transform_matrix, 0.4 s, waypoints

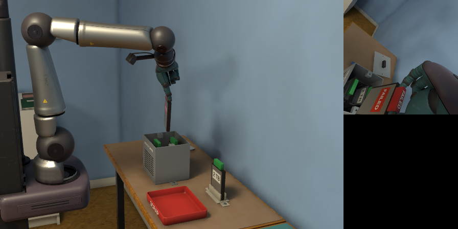R 432 3 1155, 26 0 -97, 21 98 6, 26, tips 15 19 124, 14 75 125, 7 45 63, -10 43 56, -22 42 51. Camera -39 -1246 1493, 35 89 -29, 93 -36 1
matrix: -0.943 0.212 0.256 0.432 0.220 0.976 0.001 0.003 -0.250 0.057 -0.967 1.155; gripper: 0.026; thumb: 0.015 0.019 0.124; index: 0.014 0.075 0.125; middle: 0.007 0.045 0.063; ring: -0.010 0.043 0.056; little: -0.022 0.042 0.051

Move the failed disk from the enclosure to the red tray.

matrix: -0.679 0.720 0.143 0.403 0.728 0.685 0.003 -0.124 -0.095 0.106 -0.990 1.151; gripper: 0.011; thumb: 0.018 0.050 0.115; index: 0.019 0.043 0.115; ring: -0.011 0.044 0.055; little: -0.021 0.041 0.052
